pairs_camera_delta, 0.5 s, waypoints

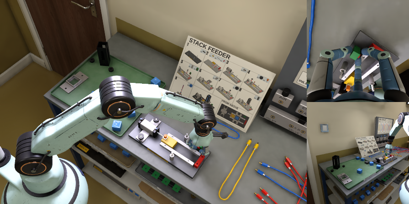R 197 193 1309, 5 56 83, -56 70 -44, 24, tips 0 -25 146, 14 11 145, -15 9 145. Base. Camera 2104, -1 -60 -80

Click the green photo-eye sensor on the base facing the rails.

position x=-7 y=-32 z=-34 rotation rx=-0.5 ry=-4.1 rz=-6.3 grip=+47 thumb thumb_x=+0 thumb_y=-25 thumb_z=+0 index index_x=+25 index_y=+12 index_z=+1 middle middle_x=-30 middle_y=+17 middle_z=+0 | base forward=+0 left=+0 turn_left=+0.0
